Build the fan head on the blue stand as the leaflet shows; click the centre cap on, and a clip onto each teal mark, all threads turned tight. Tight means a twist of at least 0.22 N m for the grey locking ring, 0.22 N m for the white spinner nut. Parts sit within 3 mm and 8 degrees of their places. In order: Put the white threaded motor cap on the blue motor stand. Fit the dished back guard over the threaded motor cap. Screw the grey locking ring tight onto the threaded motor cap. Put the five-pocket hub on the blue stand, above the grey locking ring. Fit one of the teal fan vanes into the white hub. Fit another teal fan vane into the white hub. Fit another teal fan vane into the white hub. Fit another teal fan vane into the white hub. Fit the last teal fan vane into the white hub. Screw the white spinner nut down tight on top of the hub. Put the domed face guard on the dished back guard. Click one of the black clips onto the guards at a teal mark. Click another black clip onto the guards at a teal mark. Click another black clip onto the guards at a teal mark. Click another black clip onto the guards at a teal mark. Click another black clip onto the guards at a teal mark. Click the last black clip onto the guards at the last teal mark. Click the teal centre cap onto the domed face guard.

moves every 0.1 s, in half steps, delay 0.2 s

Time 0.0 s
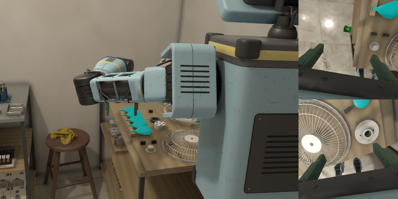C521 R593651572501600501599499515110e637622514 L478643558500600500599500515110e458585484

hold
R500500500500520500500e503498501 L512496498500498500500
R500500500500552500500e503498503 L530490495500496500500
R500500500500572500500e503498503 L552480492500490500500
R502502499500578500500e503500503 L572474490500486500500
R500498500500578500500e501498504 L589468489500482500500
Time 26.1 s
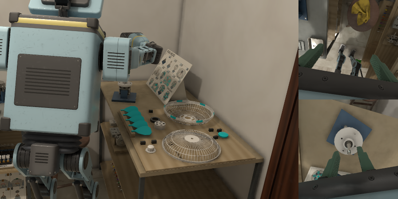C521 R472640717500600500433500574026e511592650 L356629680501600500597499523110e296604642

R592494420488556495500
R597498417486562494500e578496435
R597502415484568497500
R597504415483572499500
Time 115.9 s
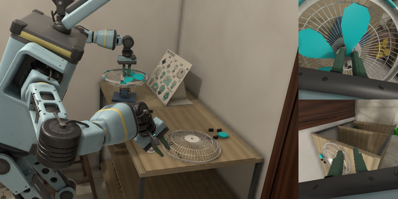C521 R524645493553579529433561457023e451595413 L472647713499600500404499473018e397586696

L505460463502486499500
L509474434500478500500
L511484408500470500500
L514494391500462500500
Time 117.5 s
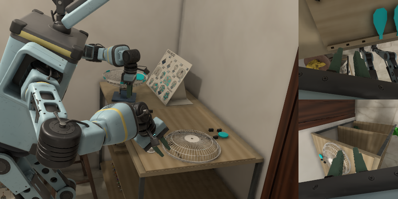C521 R524645493553579529433561457023e451595413 L483654626500600500499500400026e430612684

L513550402499462498500e562538443
L509552424499470498500
L505554448500478500500
L502544474498486501500
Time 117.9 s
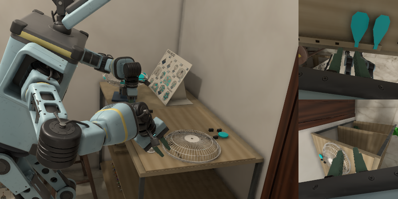C521 R524645493553579529433561457023e451595413 L485664608500600500523500403026e444622672

L501532491
L500518500
hold
hold
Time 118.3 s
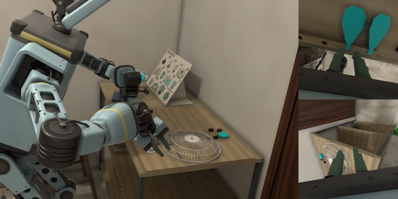C521 R524645493553579529433561457023e451595413 L485671605500600500529500404026e444626669

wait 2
L500514500
L500530500
L498534501
L500530500
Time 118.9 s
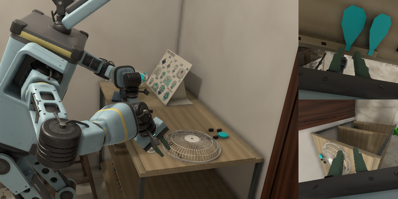C521 R524645493553579529433561457023e451595413 L485675605500600500529500404026e443627669

L501522502
L500514500
hold
hold
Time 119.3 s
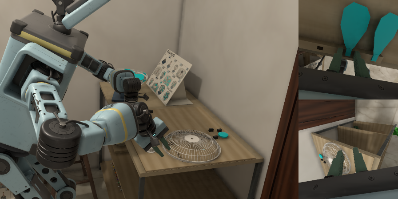C521 R524645493553579529433561457023e451595413 L485679605500600500529500404026e441629669

L500504500502500499474
hold
hold
hold
